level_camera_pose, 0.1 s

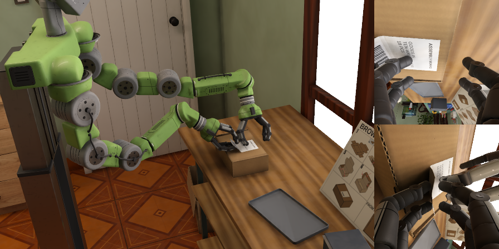R 108 958 1645, 80 60 2, 59 -79 17, 10, tips 18 -15 146, 18 11 146, -18 11 146, -18 -15 147. L 200 964 1659, 14 87 -48, 96 -1 27, 74, tips 18 46 147, 18 -44 146, -18 -45 147, -18 45 146. Base. Camera 1842, -4 46 89, 100 8 0
R527739661580560502559421517010t500500500i500500500m500500500r500500500 L550741665514587452596499527074t500500500i500500500m500500500r500500500 B500500500

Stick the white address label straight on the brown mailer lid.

R526739661580560502559421517009t500501499r500501500 L550742665514587452596499527078i500496500
